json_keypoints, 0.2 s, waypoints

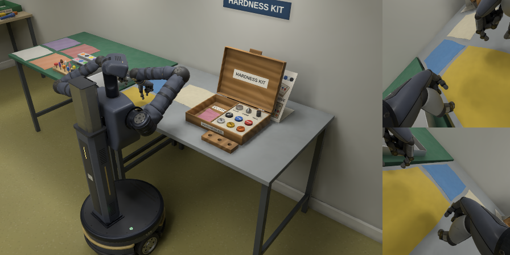R 365 135 64, 0 0 -100, 94 35 0, 21, tips 15 22 124, 15 72 125, 6 44 74, -10 40 66, -22 39 60. L 345 354 65, 1 -1 -100, -97 23 -1, 21, tips 15 -22 125, 16 -72 125, 6 -44 74, -10 -41 66, -22 -39 59. Base. Camera -859 -1468 1123, 60 59 -55, 69 -72 -1
{"right": {"points": [364.2, 134.7, 184.3, 345.3, 127.6, 64.2, 383.7, 142.0, 64.3], "thumb": [14.5, 21.7, 124.2], "index": [15.3, 71.8, 125.5], "middle": [6.4, 43.6, 74.2], "ring": [-9.9, 40.3, 65.9], "little": [-21.7, 38.7, 59.7]}, "left": {"points": [344.2, 354.7, 184.6, 325.4, 358.3, 64.4, 365.3, 349.1, 64.9], "thumb": [15.0, -21.8, 124.7], "index": [15.6, -71.8, 125.5], "middle": [6.4, -43.9, 74.0], "ring": [-10.0, -40.5, 65.8], "little": [-21.7, -39.5, 59.2]}, "base": [0.0, 0.0, 0.000]}

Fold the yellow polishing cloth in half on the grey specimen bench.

{"right": {"points": [358.5, 148.8, 165.1, 339.1, 143.2, 45.1, 378.6, 154.6, 45.2], "thumb": [14.7, 22.1, 124.9], "index": [15.1, 72.4, 125.5], "ring": [-9.9, 40.3, 66.0], "little": [-21.5, 38.7, 59.8]}, "left": {"points": [342.9, 366.2, 165.4, 324.3, 369.8, 45.2, 364.9, 362.6, 45.8], "thumb": [15.1, -21.6, 124.8], "index": [15.5, -71.9, 125.5], "ring": [-10.0, -40.5, 65.9], "little": [-21.4, -39.5, 59.3]}}
